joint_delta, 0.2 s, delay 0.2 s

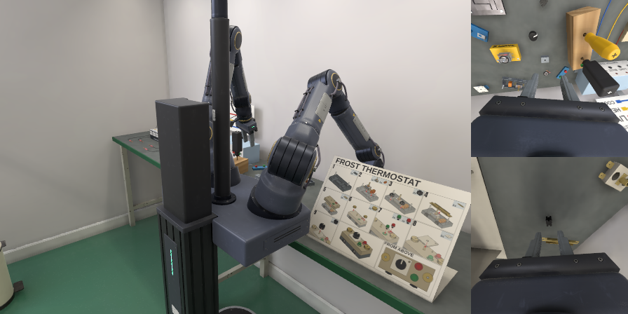R joints -30 68 -49 93 2 25 -106, 539 -274 60, 15 -38 -91, 93 37 0, 32. L joints -52 25 -81 127 21 21 131, 389 343 212, 32 13 -94, 8 98 17, 45. Torso joints 583. Base. Camera -571 -732 612, 60 74 -31, 77 -63 0

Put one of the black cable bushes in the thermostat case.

R529549518480503468518500 B500500500
